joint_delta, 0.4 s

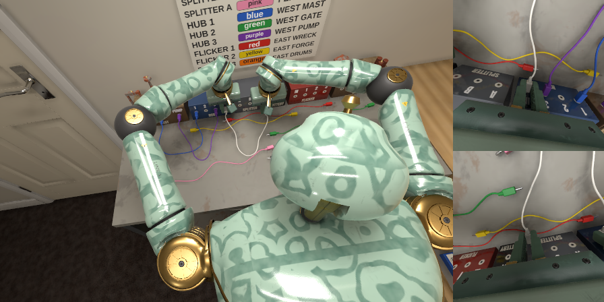R joints 124 14 -100 83 -115 98 -141, 618 -31 54, 17 0 -98, 1 100 0, 11. L joints 131 22 -112 82 -103 88 -149, 652 115 54, 17 0 -98, 0 100 0, 11. Torso joints 129. Base. Camera 85 122 692, 51 2 -86, -13 -99 -9

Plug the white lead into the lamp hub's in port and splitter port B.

R500500500500500500500489 L501500500500501501500515 B500500500
